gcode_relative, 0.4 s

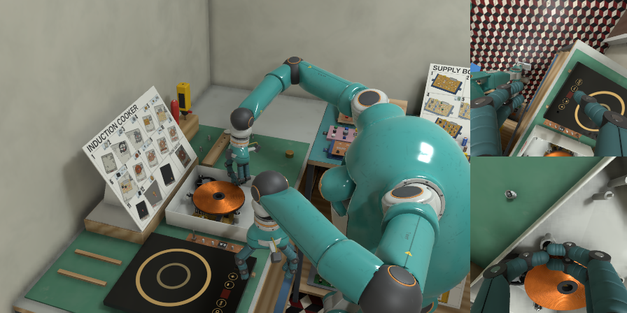R 444 -221 61, 8 6 -100, -60 80 0, 0, tips 0 -8 130, 12 5 131, -12 4 130. L 341 292 198, -1 0 -100, 98 18 -1, 78, tips 0 48 146, 12 -47 147, -12 -47 147. Base. Camera 366 1004 976, 5 -83 -55, -100 -7 1

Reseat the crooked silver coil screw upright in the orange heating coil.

T1 G91 G1 X0.1 Y0.1 Z-1.3 A0.0 B0.0 C0.0 S0.4
T2 G91 G1 X0.0 Y0.0 Z0.0 A0.0 B0.0 C0.0 S78.2
